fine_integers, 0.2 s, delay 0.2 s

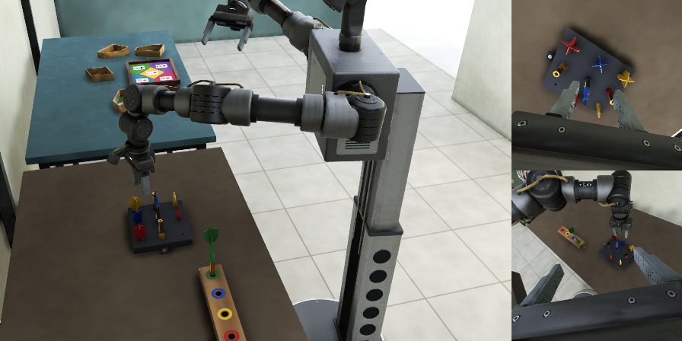R 403 -132 534, 38 69 -61, 87 -49 -1, 110. L 659 78 169, 2 -2 -100, 48 -88 3, 53. Base. Camera 452 1421 1077, -8 -84 -54, -100 9 2
40346,-13178,53448,-21370,-12418,-10464,11000,65922,7752,16883,30157,7741,272,5323,0,0,0

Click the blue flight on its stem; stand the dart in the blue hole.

40366,-13224,53395,-21370,-12411,-10461,11000,67552,8036,15206,23205,20346,101,5323,11,0,0
